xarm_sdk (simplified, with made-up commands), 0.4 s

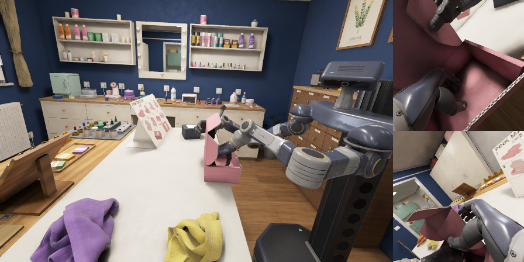R 613 -70 964, -2 99 -14, 98 4 17, 54, tips 16 9 124, 21 78 125, 4 78 125, -13 78 122, -27 79 109. L 541 9 818, 0 0 -100, -97 22 0, 37, tips 16 -21 125, 21 -72 125, 4 -73 125, -12 -73 122, -27 -75 109. Base. Camera 667 796 1251, 0 -95 -32, -100 -1 5
right.set_servo_cartesian([613.4, -70.4, 963.8, 130.1, -77.3, 141.7])
right.set_gripper_position(482)
right.move_thumb(15.6, 8.7, 124.0)
right.move_index(21.2, 77.8, 125.4)
right.move_middle(3.8, 78.5, 124.8)
right.move_ring(-12.7, 78.1, 122.0)
right.move_little(-27.3, 79.0, 109.0)
left.set_servo_cartesian([541.4, 9.3, 817.5, 179.8, -0.2, -102.9])
left.set_gripper_position(326)
left.move_thumb(15.5, -20.7, 124.6)
left.move_index(20.9, -72.4, 125.2)
left.move_middle(4.5, -72.6, 125.3)
left.move_ring(-12.3, -72.6, 121.9)
left.move_little(-27.2, -74.9, 109.2)
base.move(0.0, 0.0, 0.0)

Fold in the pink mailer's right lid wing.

right.set_servo_cartesian([614.6, -70.0, 963.2, 130.1, -77.3, 141.6])
right.set_gripper_position(413)
right.move_thumb(14.7, 9.4, 124.0)
right.move_index(21.2, 69.3, 125.4)
right.move_middle(3.8, 71.6, 124.8)
right.move_ring(-12.7, 68.2, 122.1)
right.move_little(-27.3, 69.7, 109.0)
left.set_servo_cartesian([540.4, 10.6, 808.7, 179.3, 0.1, -103.0])
left.set_gripper_position(305)
left.move_thumb(16.1, -21.7, 124.7)
left.move_index(20.5, -72.6, 125.4)
left.move_middle(4.7, -71.8, 125.4)
left.move_little(-27.1, -74.6, 109.1)
base.move(0.1, 0.0, 0.0)
